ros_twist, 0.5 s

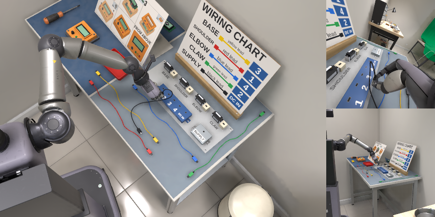R 172 -569 93, 5 -44 -90, -100 -8 -1, 3, tips 13 28 104, 14 49 105, 6 38 53, -8 36 47. Base. Camera -395 -319 1286, 38 -18 -91, -38 -93 2

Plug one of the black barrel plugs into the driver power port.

twist: {linear: {x: -0.148, y: -0.118, z: -0.017}, angular: {x: -0.63, y: -0.13, z: 0.37}}
gripper: {position: 0.000}
thumb: {thumb_x: 0.000, thumb_y: 0.000, thumb_z: 0.000}
index: {index_x: 0.000, index_y: 0.000, index_z: 0.000}
middle: {middle_x: 0.000, middle_y: 0.000, middle_z: 0.000}
ring: {ring_x: 0.000, ring_y: 0.000, ring_z: 0.000}
cmd_vel: {linear: {x: 0.000, y: 0.000}, angular: {z: 0.000}}
